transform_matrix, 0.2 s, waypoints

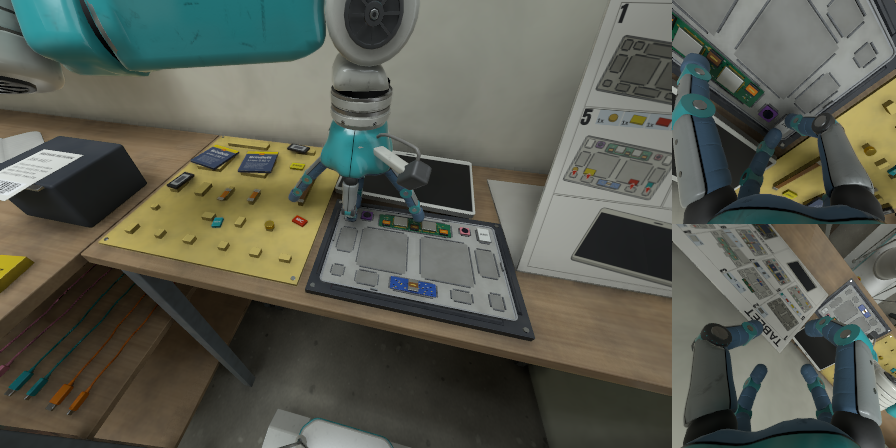R 442 -182 382, 10 -26 -96, 1 97 -26, 60, tips 0 -37 123, 36 0 123, 0 36 123, -36 0 123. L 417 53 21, 0 0 -100, -100 1 0, 10, tips 0 11 122, 87 0 116, 0 -12 122, -87 0 116. Base. Head 13 46. Camera 156 18 259, 68 16 -72, 22 -97 0
right matrix: -0.995 0.014 0.103 0.442 -0.012 0.966 -0.257 -0.182 -0.103 -0.256 -0.961 0.382; gripper: 0.060; thumb: 0.000 -0.037 0.123; index: 0.036 0.000 0.123; middle: 0.000 0.036 0.123; ring: -0.036 0.000 0.123
left matrix: -0.009 -1.000 0.003 0.417 -1.000 0.009 0.001 0.053 -0.001 -0.003 -1.000 0.021; gripper: 0.010; thumb: 0.000 0.011 0.122; index: 0.087 0.000 0.116; middle: 0.000 -0.012 0.122; ring: -0.087 0.000 0.116
base: 0.000 0.000 0.000
head: 0.227 0.797

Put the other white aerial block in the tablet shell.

right matrix: -0.995 0.015 0.103 0.441 -0.013 0.966 -0.257 -0.182 -0.104 -0.256 -0.961 0.382; thumb: 0.000 -0.036 0.123; index: 0.037 0.000 0.123; middle: 0.000 0.037 0.123; ring: -0.037 0.000 0.123
left matrix: -0.009 -1.000 0.003 0.416 -1.000 0.009 0.001 0.053 -0.001 -0.003 -1.000 0.021; gripper: 0.000; thumb: 0.000 0.009 0.122; index: 0.087 0.000 0.115; middle: 0.000 -0.009 0.121; ring: -0.088 0.000 0.115
head: 0.224 0.795
